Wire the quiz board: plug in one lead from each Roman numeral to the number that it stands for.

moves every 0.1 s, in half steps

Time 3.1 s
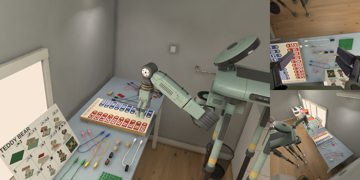C528 R526668503500600500460500408120e597649466

hold
B500501500
B500503498
B500507496
B500510494
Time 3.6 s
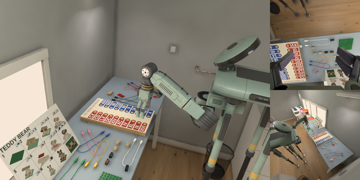C528 R525668502500600500460500408120e596649465

B499514493
B499517491
B500520490
B500523488
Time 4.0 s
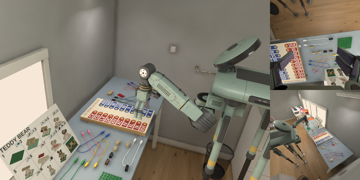C528 R522668500500600500458500409120e592649461

B500526486
B499528484
B499531483
B499534482
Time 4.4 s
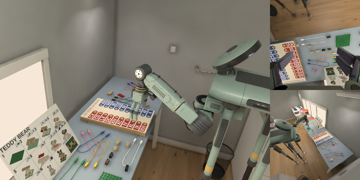C528 R517668496500600500454500411120e585649454

B500537481
B500538480
B500540478
B499541478
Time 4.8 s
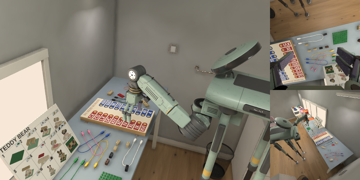C528 R509668491500600500448500414120e575649445

B499542478
B499544476
B500545475
B500547475
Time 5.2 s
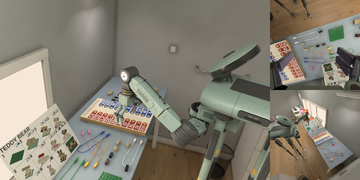C528 R500668485500600500442500418120e563649435

B500547475
B499547475
B499547475
B499547475
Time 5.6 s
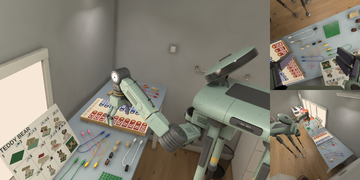C528 R490668480500600500437500423120e548649426

B500545476
B500544476
B500544476
B499543477
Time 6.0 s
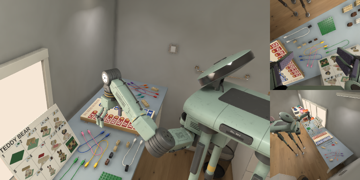C528 R480668476500600500431500427120e534649418

B499540479
B500539479
B500538480
B500536481
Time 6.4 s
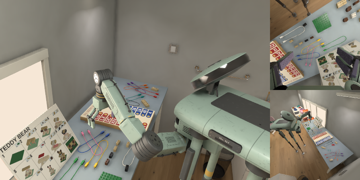C528 R471668473500600500427500432120e521649411

B499533483
B499530483
B499527485
B500525487
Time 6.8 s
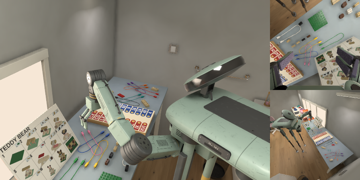C528 R464668471500600500424500436120e511649407

B500522489
B500519490
B499516491
B499512493
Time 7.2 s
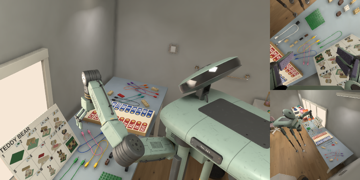C528 R459668470500600500422500438120e504649404

B500508495
B500505497
hold
hold
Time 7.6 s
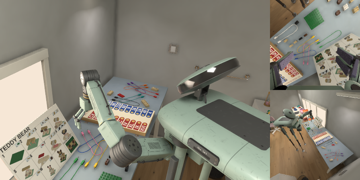C528 R457668470500600500421500439120e502649404

hold
hold
hold
hold
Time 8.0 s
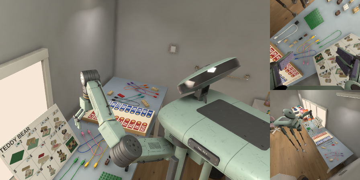C528 R458668470500600500421500439120e503649404

R472484505510500513460
R446470508520500525460
R435460508524498530460
R433456506523498533460e507508487
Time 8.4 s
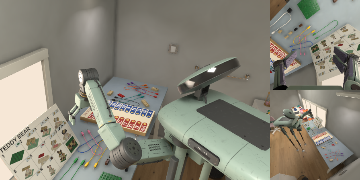C528 R447662472483598513422495438102e503651403

R432452504523500535460e508508487
R431450501523500535460e506512486
R432446496523500535460e504516486
R435442493521500535460e501516489
